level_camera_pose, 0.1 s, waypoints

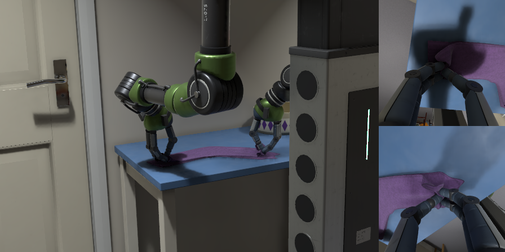R 212 499 1713, -11 99 4, 93 12 -34, 0, tips 0 -8 145, 12 4 146, -12 4 147. L -92 500 1656, 9 99 7, 79 -12 60, 0, tips 0 7 145, 12 -4 146, -12 -4 146. Camera 528, -1 24 97, 100 3 0
R553625678489599504593512466000t500500500i500500500m500500500 L477625664509599507579488560000t500500500i500500500m500500500

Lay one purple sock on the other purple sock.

Rt500528483i500480489m500478488 Lt500473483i500520488m500520489
